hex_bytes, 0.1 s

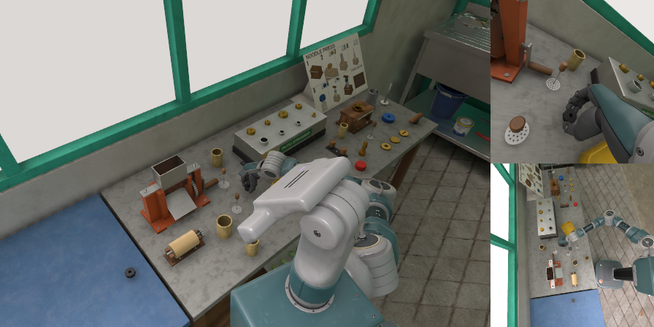R 44 969 879, -10 99 -5, -42 1 91, 22, tips 15 27 124, 25 64 125, 6 64 125, -10 43 56, -22 41 51. Base. Camera 1005, 2 69 72, 100 -3 0

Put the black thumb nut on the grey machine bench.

7F880283F800800800EB67F97E580D80981A80180180C80B800800800800800800800800800
